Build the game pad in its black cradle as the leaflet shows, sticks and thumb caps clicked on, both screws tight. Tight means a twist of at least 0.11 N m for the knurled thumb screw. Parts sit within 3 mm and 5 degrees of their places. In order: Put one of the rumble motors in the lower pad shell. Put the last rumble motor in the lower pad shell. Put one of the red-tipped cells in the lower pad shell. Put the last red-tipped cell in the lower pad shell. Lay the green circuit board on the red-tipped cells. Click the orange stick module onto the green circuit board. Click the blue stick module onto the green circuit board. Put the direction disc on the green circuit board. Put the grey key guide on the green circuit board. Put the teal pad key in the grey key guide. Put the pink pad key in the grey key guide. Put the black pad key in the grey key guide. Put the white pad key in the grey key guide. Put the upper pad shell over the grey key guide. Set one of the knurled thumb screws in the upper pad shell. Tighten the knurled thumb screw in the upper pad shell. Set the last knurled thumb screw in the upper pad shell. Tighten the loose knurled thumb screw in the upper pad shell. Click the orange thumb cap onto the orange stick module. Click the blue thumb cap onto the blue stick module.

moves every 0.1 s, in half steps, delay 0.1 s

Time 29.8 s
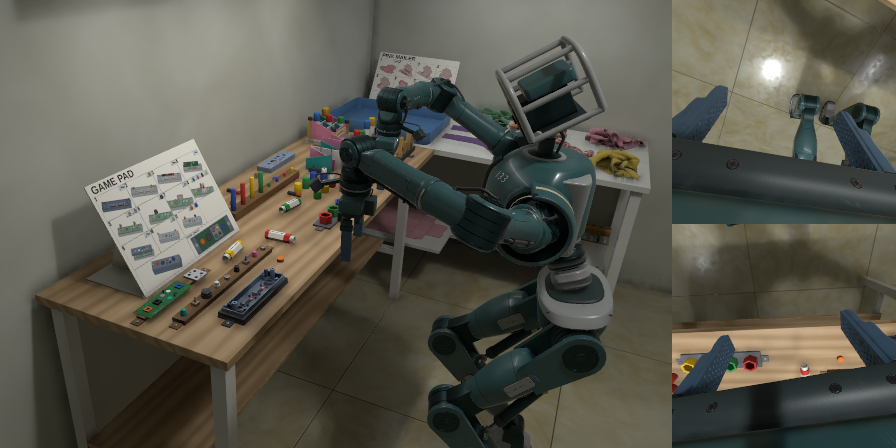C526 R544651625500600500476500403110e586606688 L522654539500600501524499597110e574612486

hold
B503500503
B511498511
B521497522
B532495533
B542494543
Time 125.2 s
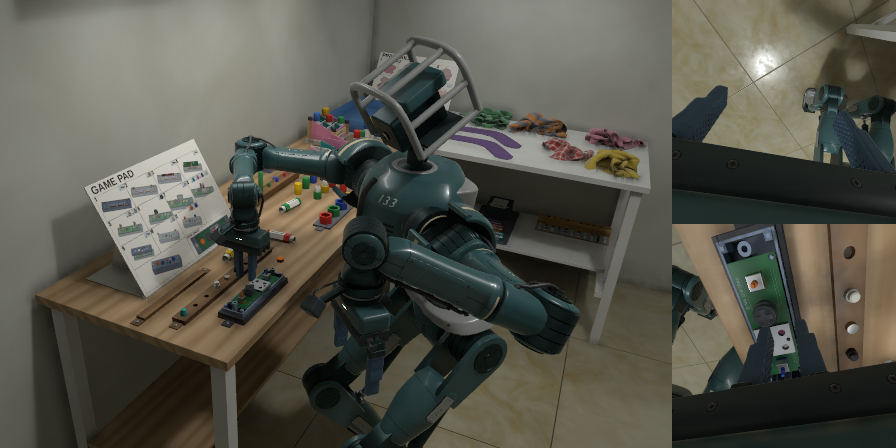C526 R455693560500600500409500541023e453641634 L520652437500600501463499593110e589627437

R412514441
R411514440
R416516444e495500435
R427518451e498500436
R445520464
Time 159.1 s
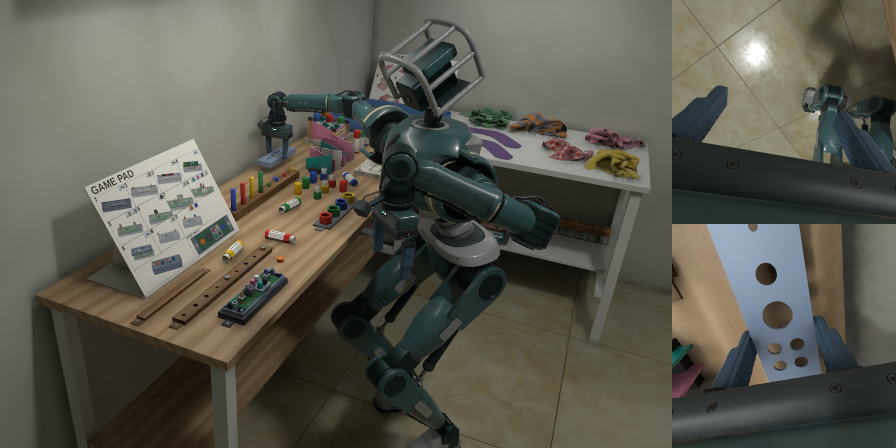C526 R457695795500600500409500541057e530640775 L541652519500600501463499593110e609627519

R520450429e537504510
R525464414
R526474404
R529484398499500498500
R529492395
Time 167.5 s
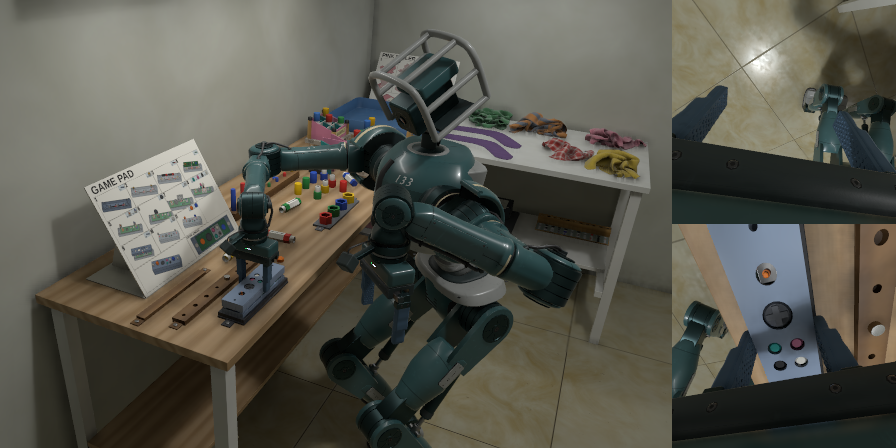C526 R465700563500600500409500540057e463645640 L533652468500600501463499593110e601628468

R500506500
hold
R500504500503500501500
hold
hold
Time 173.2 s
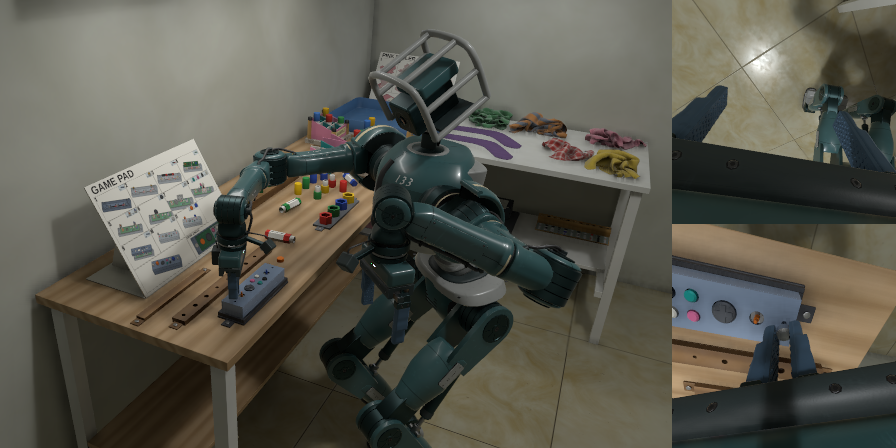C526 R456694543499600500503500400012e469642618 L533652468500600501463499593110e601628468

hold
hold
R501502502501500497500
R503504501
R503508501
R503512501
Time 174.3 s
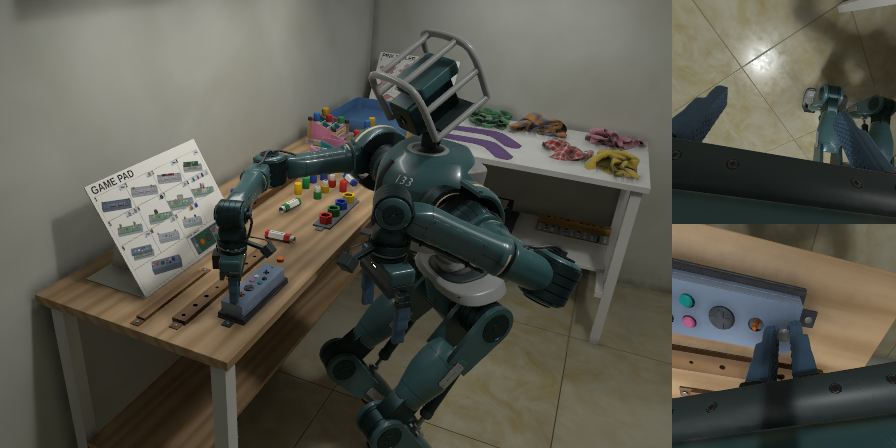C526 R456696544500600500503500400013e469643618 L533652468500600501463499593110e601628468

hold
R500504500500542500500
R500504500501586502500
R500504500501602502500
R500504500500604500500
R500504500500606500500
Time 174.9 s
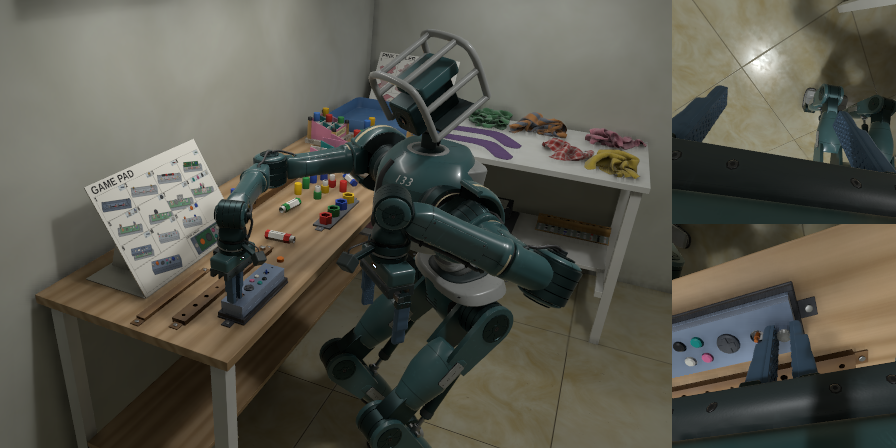C526 R456696544500600500432500427013e469643618 L533652468500600501463499593110e601628468

R500504500500606500500
R500502500500604500500
R501502502500604500500
R501502502501604502500
R500502500501604502500
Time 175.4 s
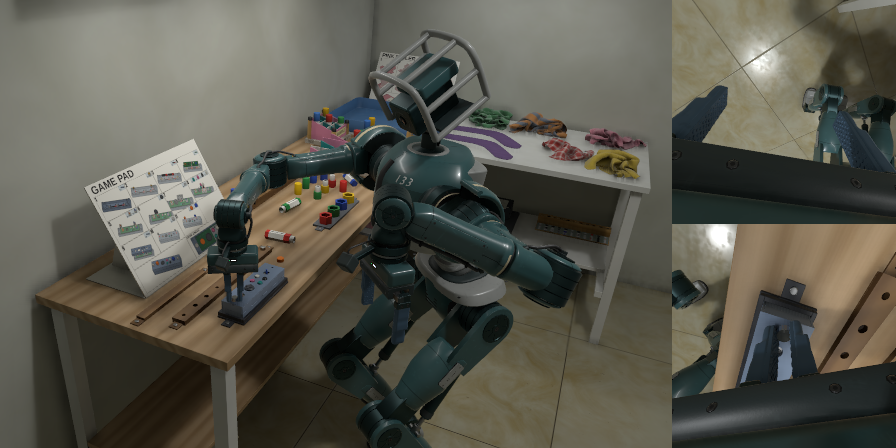C526 R456696544500600500401500515013e469643618 L533652468500600501463499593110e601628468

R500502500500604500500
R500502500500604500500
R502502499500604500500
R502502499500604500500
R502502499500604500500
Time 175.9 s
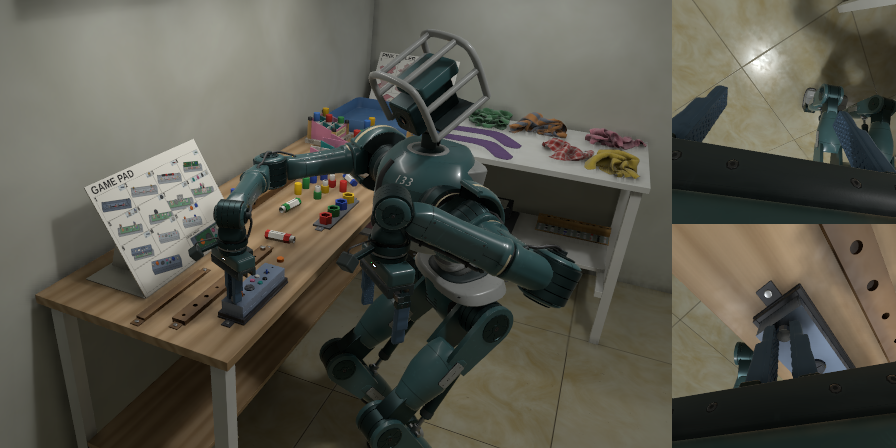C526 R456696544500600500456500590013e469644618 L533651468500600501463499593110e601628468

R502502499500604500500
R502502499500604500500
R503502498500604500500
R503502498500604500500
R503502498500604500500
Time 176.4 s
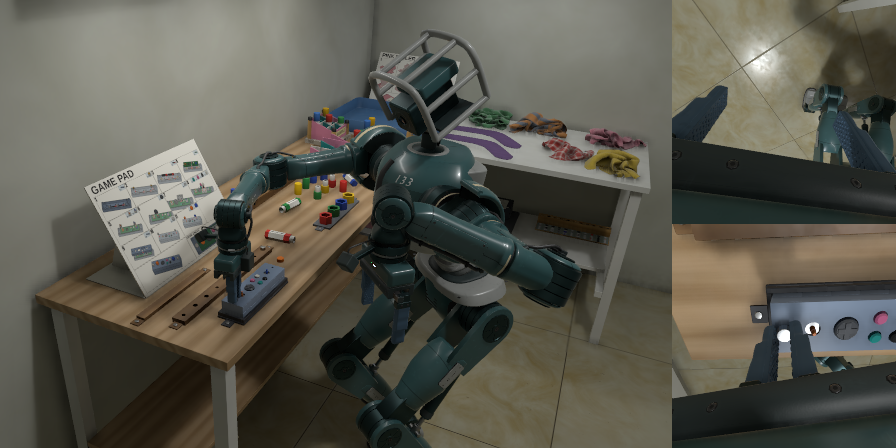C526 R456696544500600500541500591013e469644619 L533651468500600501463499593110e601628468

R502502496500602500500
R502502496500602500500
R502502496500604500500
R503502498500598500510
R502502496499560498506
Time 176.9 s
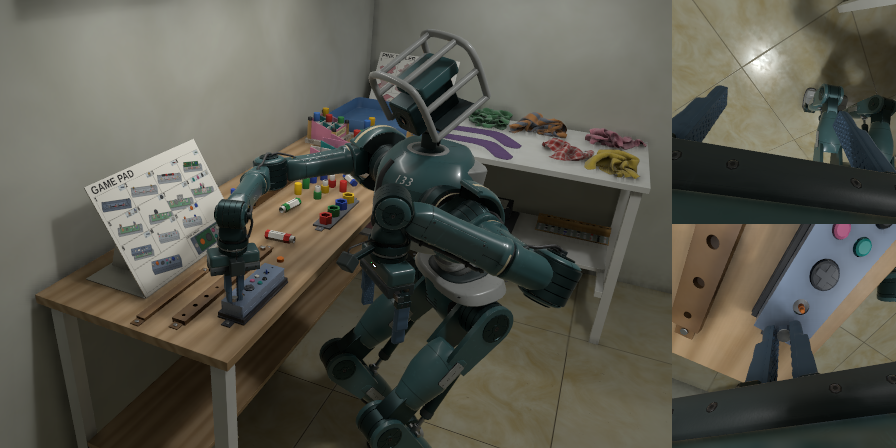C526 R456696544500600500598500521019e469645618 L533652468500600501463499593110e601628468

R499502498500522500500
hold
hold
R500498500
hold
hold
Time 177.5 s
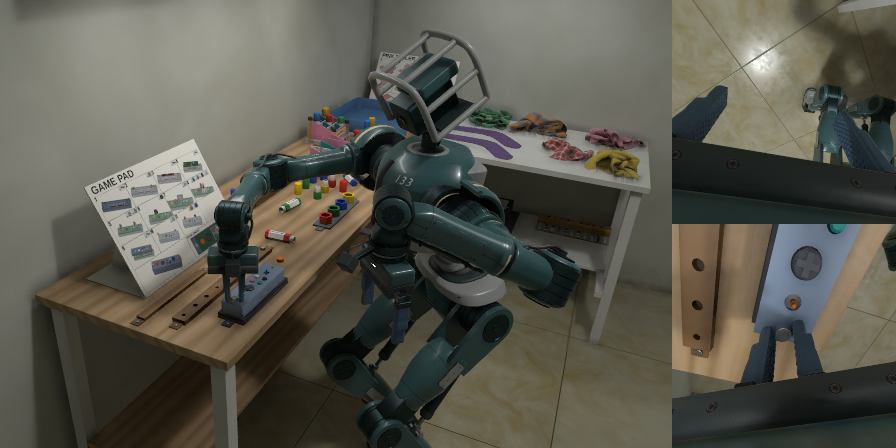C526 R456697544500600500599500511019e469645618 L533652468500600501463499593110e601628468

hold
R500500500499454498500
R500500500499408498500
R500500500500388500500
R500500500500388500500
R500500500500388500500
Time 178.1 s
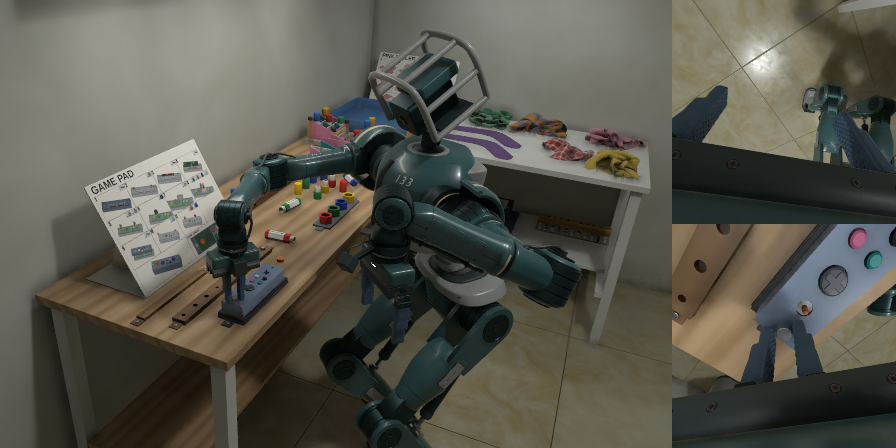C526 R456696544500600500573500569019e469645618 L533652468500600501463499593110e601628468

R500500500500388500500
R500500500500388500500
R500500500500388500500
R500500500500388500500
R500500500500388500500
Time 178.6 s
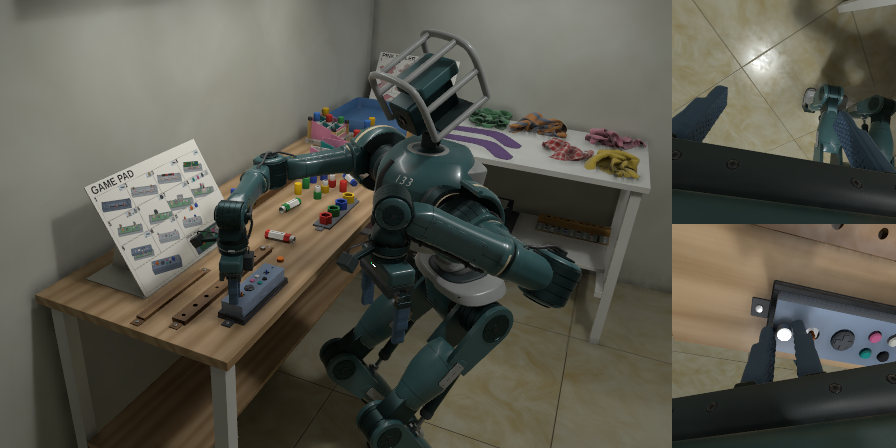C526 R456697544500600500478500597019e469644618 L533652468500600501463499593110e601628468

R500500500500386500500
R500500500500386500500
R500500500500388500500
R500500500500388500500
R500500500502388499500
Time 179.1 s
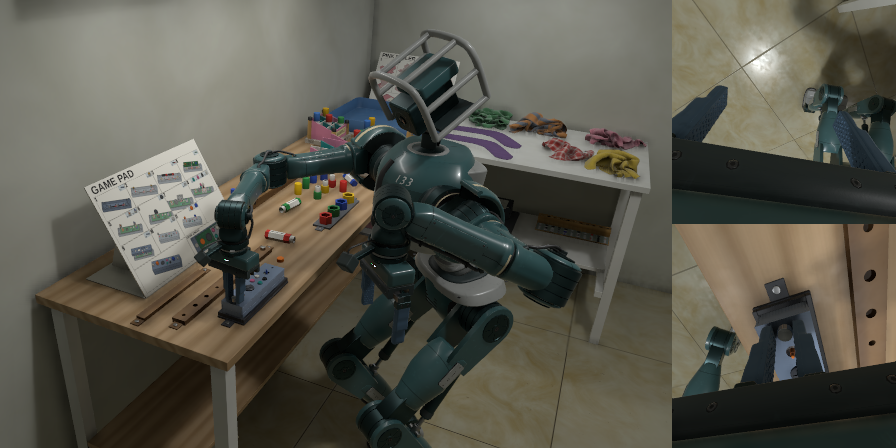C526 R456696544500600500404500530019e469643618 L533652468500600501463499593110e601628468

R500500500502388499500
R500500500499388498500
R500500500499388498500
R500500500500388500500
R500500500500388500500
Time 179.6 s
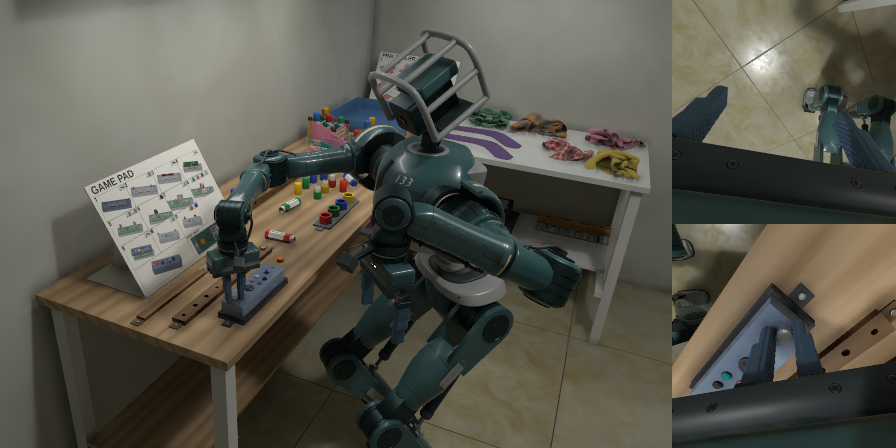C526 R456697544500600500426500433019e469642618 L533652468500600501463499593110e601628468

R500500500500386500500
R500500500500386500500
R500500500502388499500
R500500500502388499500
R500500500500388500500
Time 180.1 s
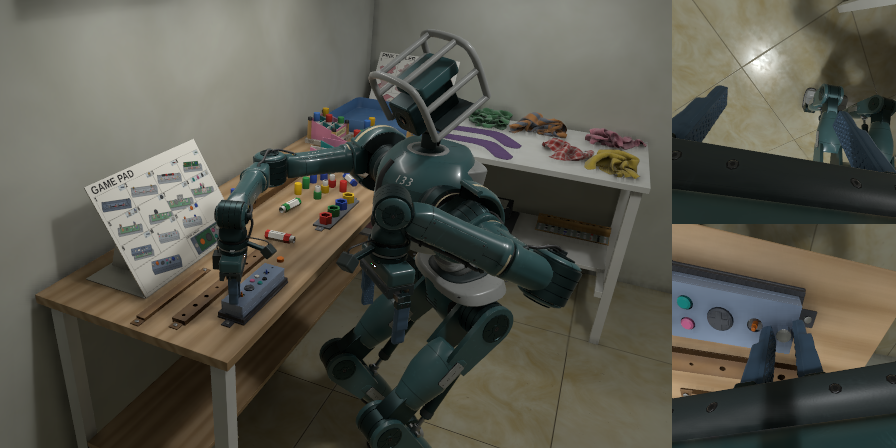C526 R456697544500600500521500402019e469642618 L533652468500600501463499593110e601628468

R500500500500388500500
R498500501500386500500
R500500500499394498500
R500500500500434500500
R500500500500476500500
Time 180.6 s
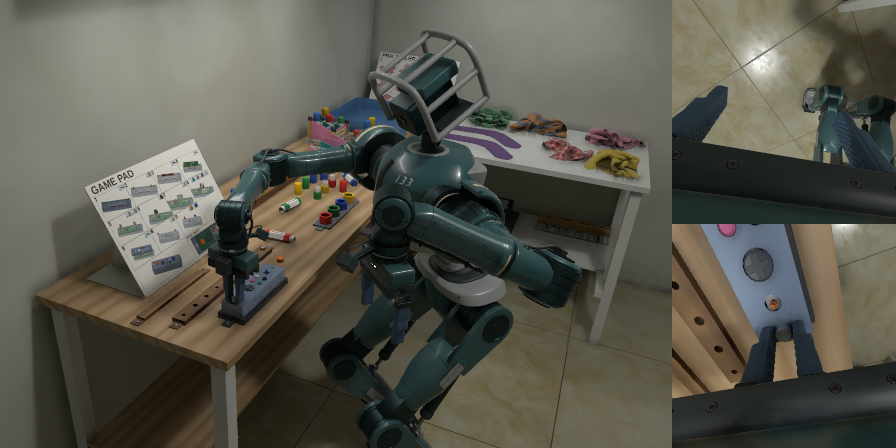C526 R456696544500600500593500464019e469642619 L533652468500600501463499593110e601628468

hold
R500500500500502500481
hold
hold
hold
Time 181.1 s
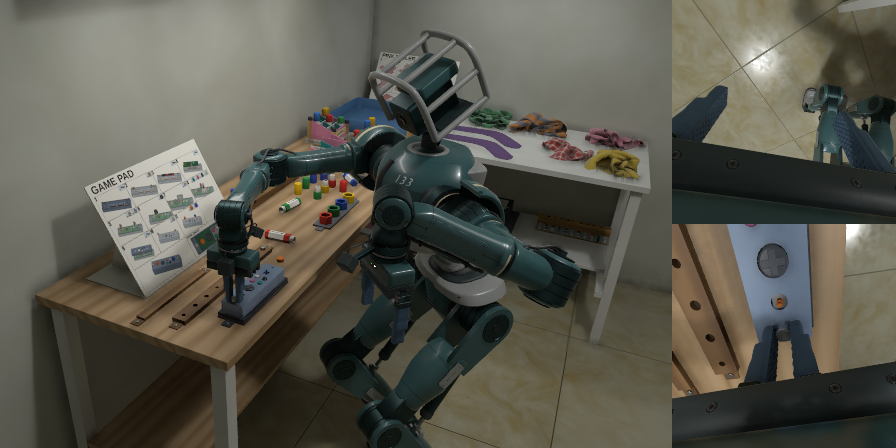C526 R456697544500600500595500467014e469642619 L533652468500600501463499593110e601628468

hold
hold
R502502499500516500500
R502502499500536500500
R502502499500568500500
R502502499500594500500
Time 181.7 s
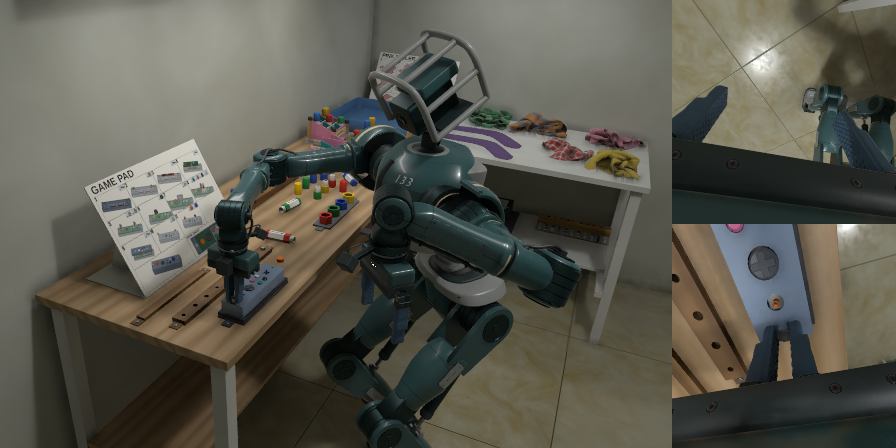C526 R456697544500600500582500443013e469642618 L533652468500600501463499593110e601628468

R502502499500606500500
R502502499500610500500
R500502500500612500500
R500502500500610500500
R502502499500610500500
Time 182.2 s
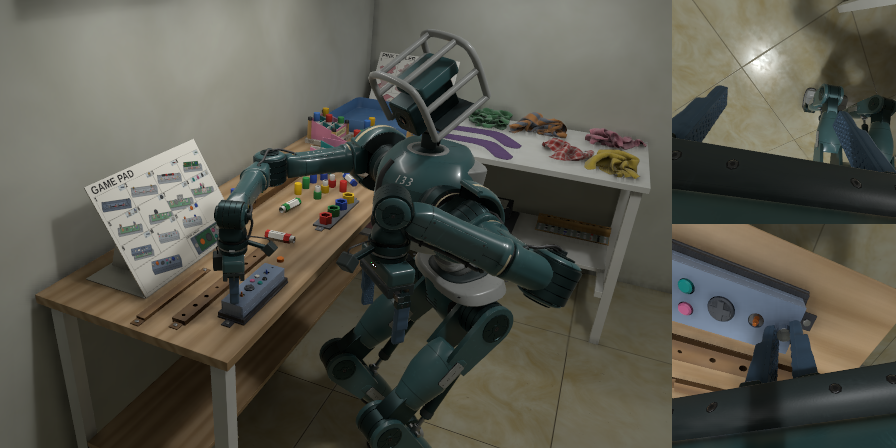C526 R456697544500600500486500401013e469642618 L533652468500600501463499593110e601628468

R502502499500610500500
R502502499500610500500
R502502499500608500500
R502502499500610500500
R502502499500610500500
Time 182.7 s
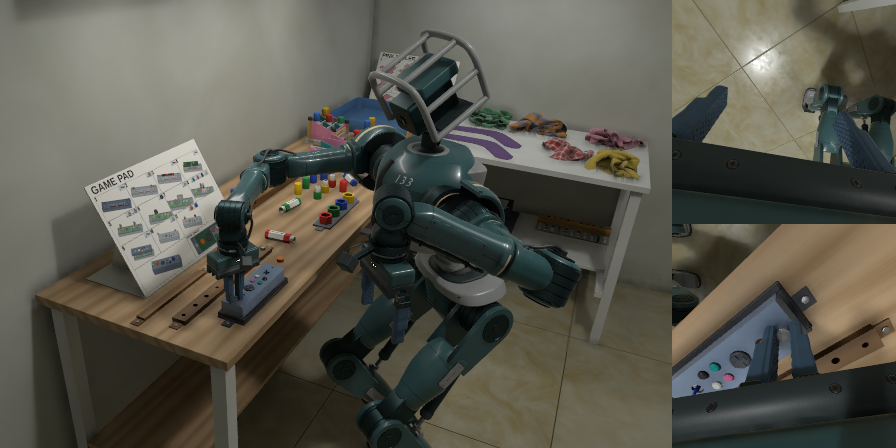C526 R456697544500600500413500451013e469642618 L533652468500600501463499593110e601628468

R502502499500610500500
R502502499500610500500
R502502499500610500500e501510502
R502502499500608500500
R502502499500608500500
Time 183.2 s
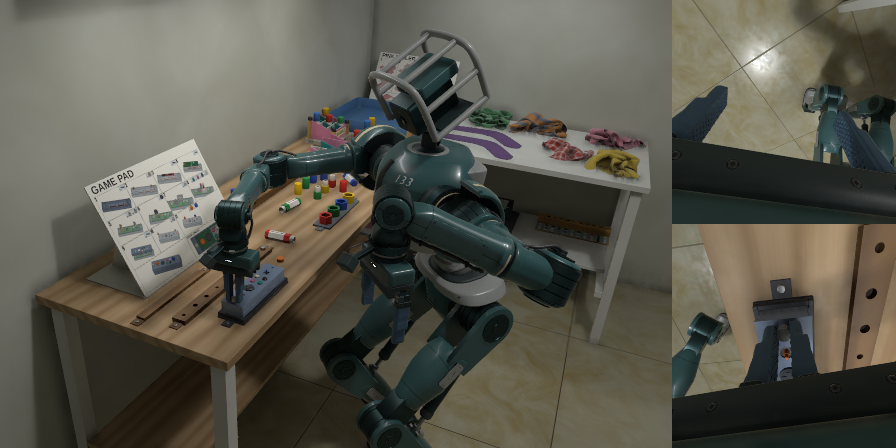C526 R456697544500600500418500557013e469643618 L533651468500600501463499593110e601627468

R502502499500610500500
R502502499500610500500
R502500499500608500500
R502500499500610500500
R500500500500610500500
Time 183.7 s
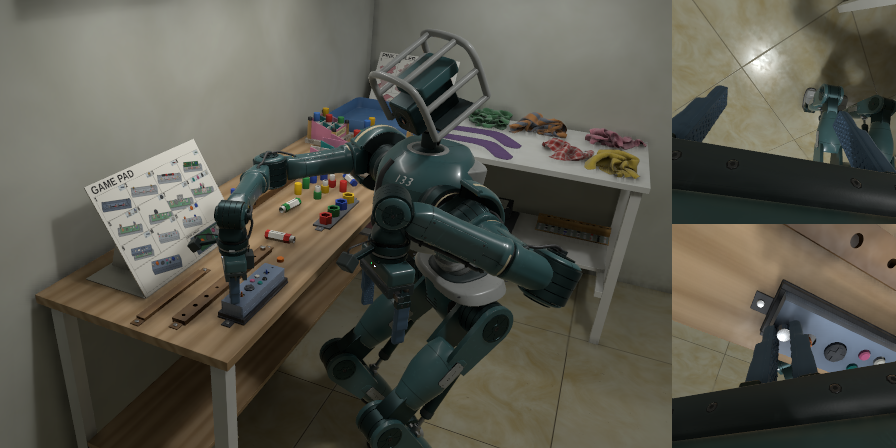C526 R456697544500600500505500600013e469644618 L533652468500600501463499593110e601627468

R500500500500610500500
R502500499500610500500
R502500499500610500500
R502500499500608500500
R500500500500608500500
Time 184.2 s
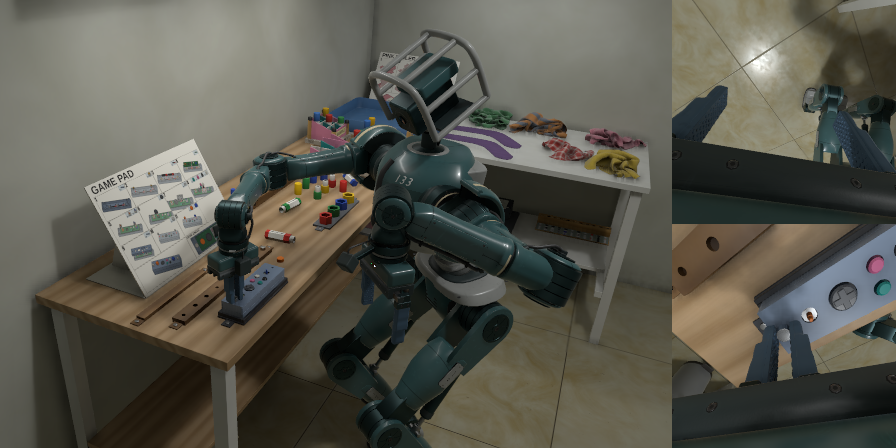C526 R456697544499600500587501549013e469645618 L533652468500600501463499593110e601627468

R500500500500602500510
R500500500500566500506
hold
hold
hold
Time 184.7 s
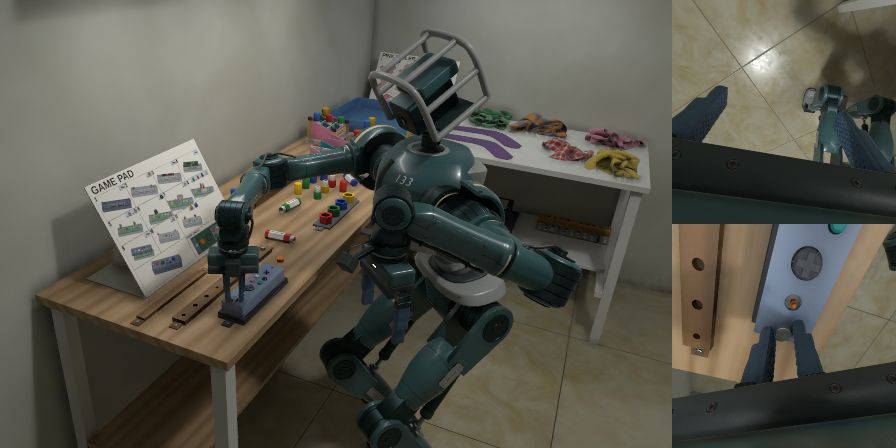C526 R456697544500600500599500512019e469645618 L533652468500600501463499593110e601627468

hold
R500500500502454499500
R500500500502408499500
R500500500499388498500
R500500500499388498500
R500500500500388500500
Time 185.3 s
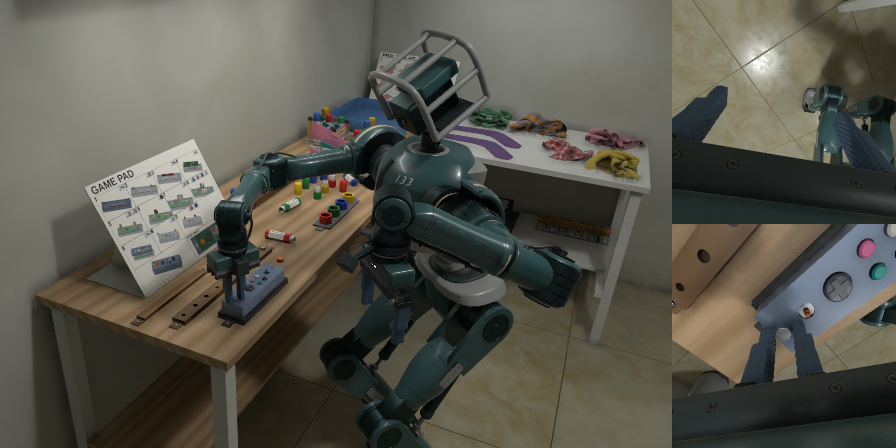C526 R456697544500600500565500576019e469644618 L533652468500600501463499593110e601627468

R500500500500388500500
R500500500500388500500
R500500500500388500500
R500500500500386500500
R500500500499388498500
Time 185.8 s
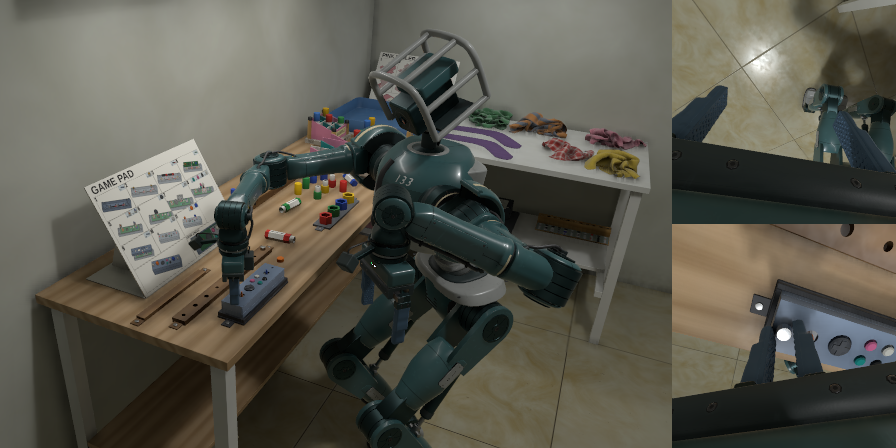C526 R456697544500600500457500590019e469643618 L533652468500600501463499593110e601627468

R500500500499388498500
R500500500500388500500
R500500500500388500500
R500500500500386500500
R500500500500386500500
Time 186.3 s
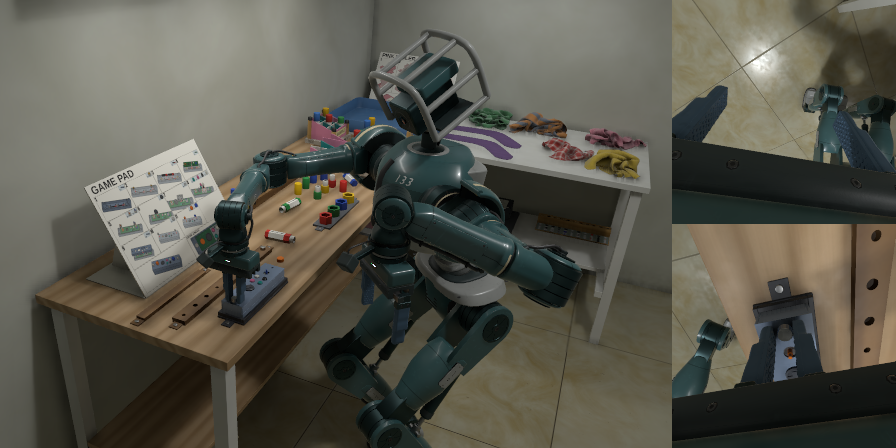C526 R456697544500600500402500519019e469643618 L533652468500600501463499593110e601627468

R500500500500388500500
R500500500500388500500
R500500500500388500500
R500500500501388497500
R500500500501388497500
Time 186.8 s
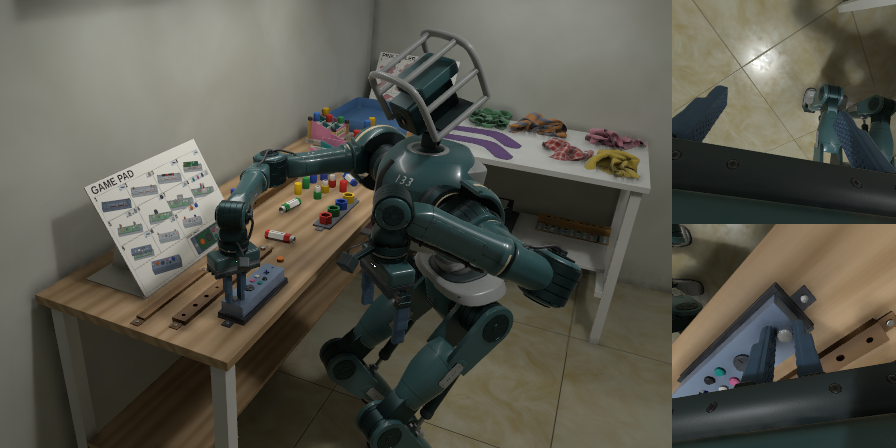C526 R456697544500600500442500418019e469642618 L533652468500600501463499593110e601627468

R500500500500386500500
R500500500500386500500
R498500501500388500500
R500500500500388500500
R500500500500388500500
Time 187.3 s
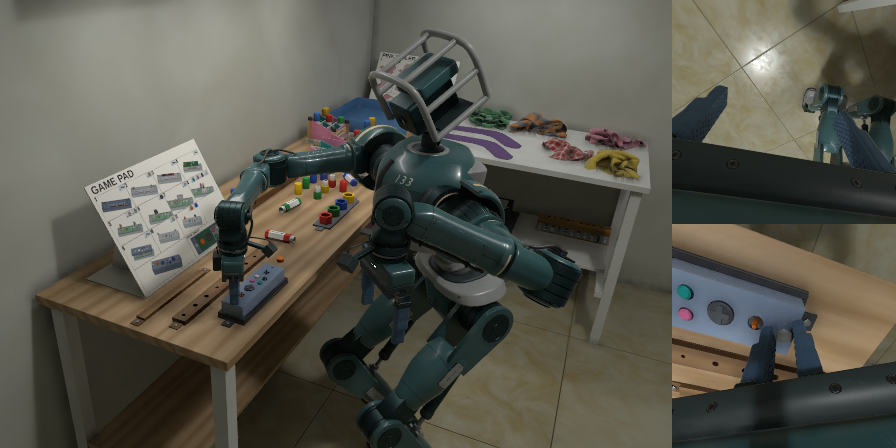C526 R456697544500600500542500409019e469642618 L533652468500600501463499593110e601627468

R500500500500388500500
R500500500500388500500
R500500500500396500500
R500500500500432500500
hold
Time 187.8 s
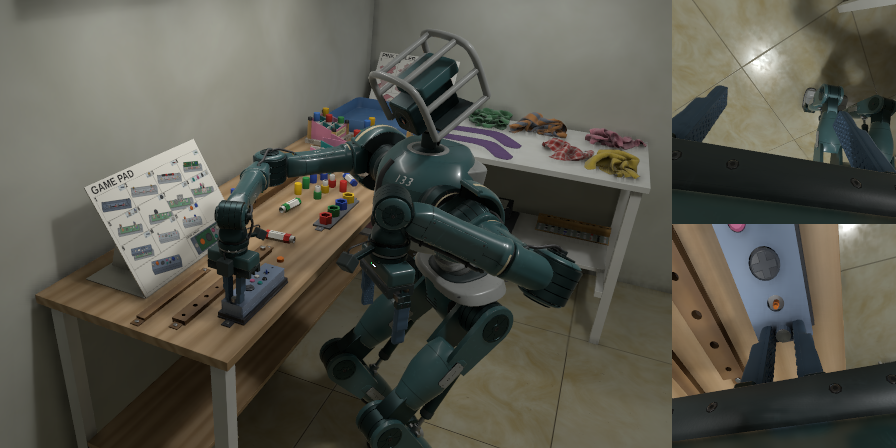C526 R456697544500600500594500467019e469642619 L533652468500600501463499593110e601627468

hold
R500500500502500499481
hold
hold
hold
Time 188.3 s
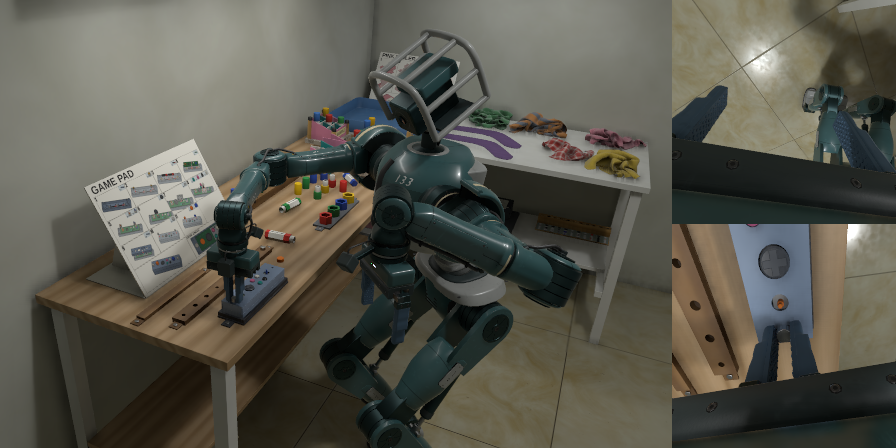C526 R456697544500600501595500468013e469642618 L533652468500600501463499593110e601627468

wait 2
R502500499500518500500
R502500499500538500500
R502500499498568501500
R502500499498594501500
R500502500500606500500
